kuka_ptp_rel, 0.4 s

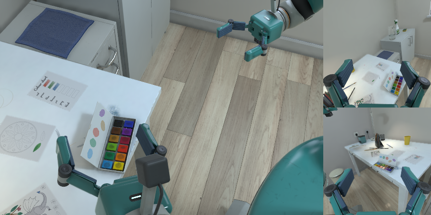R joints 38 33 118 67 77 27, 448 -214 228, 38 92 -7, 92 -38 -10, 96. L joints 29 -15 142 99 55 20, 433 232 426, 86 -51 -7, -51 -81 -30, 96. Torso joints 517. Camera 243 374 808, 33 -48 -82, -81 -58 1

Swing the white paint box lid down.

R: PTP_REL {A1 -6.86, A2 -0.41, A3 4.67, A4 8.15, A5 -8.31, A6 -3.34}
L: PTP_REL {A1 2.78, A2 10.79, A3 0.18, A4 0.38, A5 2.25, A6 -9.67}
